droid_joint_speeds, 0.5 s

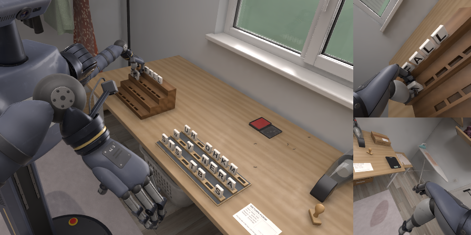R joints 102 50 -68 112 77 -98 58, 513 -203 1225, 0 0 -100, 100 0 0, 96, tips 15 -12 123, 21 106 124, 4 106 125, -13 107 122, -28 104 102. L joints -42 35 91 71 50 -63 -28, -26 836 893, -14 12 -98, -55 -84 -2, 7, tips 15 -35 124, 24 -57 126, 6 -57 125, -10 -43 56, -22 -42 50. Torso joints 719. Base. Camera 680 -490 1646, -26 78 -58, 93 36 8

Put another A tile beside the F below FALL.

[0.00, 0.00, 0.00, 0.00, 0.00, 0.00, 0.00, 0.00, 0.000, 0.000, 0.000, 0.000, 0.000, 0.000, 0.000, 0.000, 0.000, 0.000, 0.000, 0.000, 0.000, 0.000, 0.000, 0.02, 0.07, 0.08, -0.25, 0.20, -0.03, -0.15, 1.00, 0.000, 0.000, 0.000, 0.000, 0.000, 0.000, 0.000, 0.000, 0.000, 0.000, 0.000, 0.000, 0.000, 0.000, 0.000, 0.000, 0.000, 0.000, 0.000]
